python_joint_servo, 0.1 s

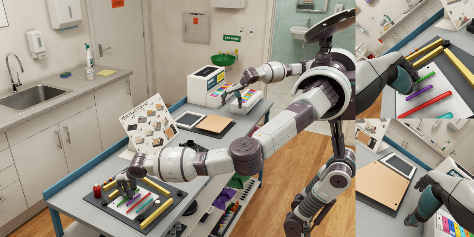R joints 67 64 -63 123 -138 71 -121, 632 -272 131, 0 0 -100, 100 -1 0, 100, tips 22 -2 153, 30 119 155, 6 119 154. L joints 64 68 -56 58 96 -44 -26, 725 753 42, 0 0 -100, -100 7 0, 4, tips 21 -45 153, 33 -70 154, 9 -70 154. Torso joints 531. Base. Camera -117 1633 1023, 48 -76 -44, -85 -52 -3
right.servo_j([1.173, 1.124, -1.100, 2.140, -2.415, 1.243, -2.104])
right.gripper.move(0.100)
right.move_thumb(0.022, -0.002, 0.153)
right.move_index(0.030, 0.119, 0.155)
right.move_middle(0.006, 0.119, 0.154)
left.servo_j([1.111, 1.189, -0.976, 1.008, 1.672, -0.762, -0.453])
left.gripper.move(0.004)
left.move_thumb(0.021, -0.045, 0.153)
left.move_index(0.033, -0.070, 0.154)
left.move_middle(0.009, -0.070, 0.154)
torso.move(0.531)
base.move(0.000, 0.000, 0.000)

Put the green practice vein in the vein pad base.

right.servo_j([1.173, 1.126, -1.100, 2.141, -2.415, 1.243, -2.103])
right.move_middle(0.006, 0.118, 0.154)
left.servo_j([1.124, 1.206, -0.972, 1.034, 1.658, -0.781, -0.430])
left.gripper.move(0.000)
left.move_thumb(0.022, -0.058, 0.149)
left.move_index(0.032, -0.063, 0.152)
left.move_middle(0.009, -0.064, 0.151)
